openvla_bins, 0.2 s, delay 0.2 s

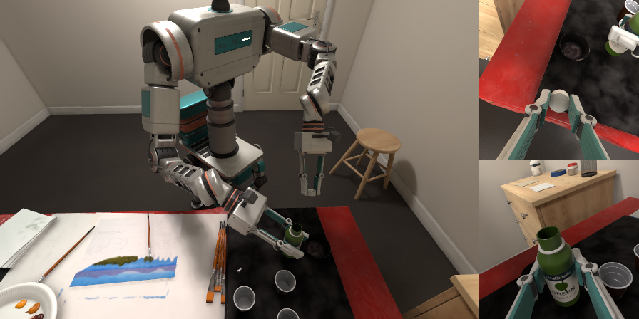R 145 210 545, 85 53 -8, -44 60 -67, 39. L 225 93 685, 0 99 11, -98 2 -18, 29. Camera 643, 0 -75 -66

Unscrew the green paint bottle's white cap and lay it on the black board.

128 128 128 128 128 128 56 128 140 136 126 132 128 39
